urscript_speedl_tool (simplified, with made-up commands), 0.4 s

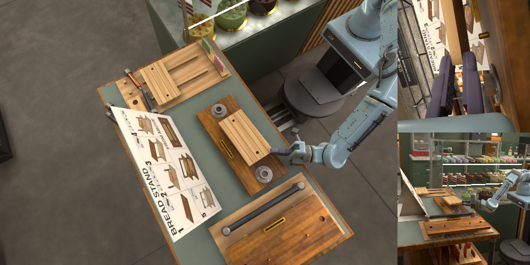R 229 791 186, -99 6 9, 6 100 -3, 10. Base. Camera 853, -5 95 32, 100 5 0

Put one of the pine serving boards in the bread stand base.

speedl(in_tool([-0.002, 0.026, 0.006, 0.05, 0.00, -0.04]), a=5)
rq_move(254)
set_base([0.000, 0.000, 0.000])
